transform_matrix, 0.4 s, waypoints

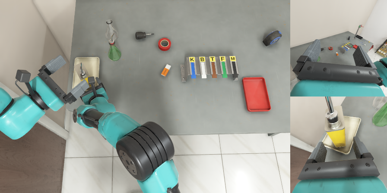R 694 232 61, 79 46 -41, 51 -86 1, 76. L 581 192 418, 72 -70 2, -70 -72 0, 94. Camera 285 -18 1027, 36 1 -93, 2 -100 0
right matrix: 0.355 0.505 0.786 0.694 0.213 -0.863 0.458 0.232 0.910 0.005 -0.415 0.061; gripper: 0.076
left matrix: -0.019 -0.696 0.718 0.581 0.012 -0.718 -0.696 0.192 1.000 -0.004 0.022 0.418; gripper: 0.094

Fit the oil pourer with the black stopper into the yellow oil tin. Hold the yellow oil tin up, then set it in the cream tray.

right matrix: 0.454 0.511 0.730 0.668 0.268 -0.859 0.436 0.217 0.850 -0.002 -0.527 0.105; gripper: 0.094
left matrix: -0.023 -0.697 0.716 0.581 0.017 -0.717 -0.697 0.192 1.000 -0.004 0.028 0.418
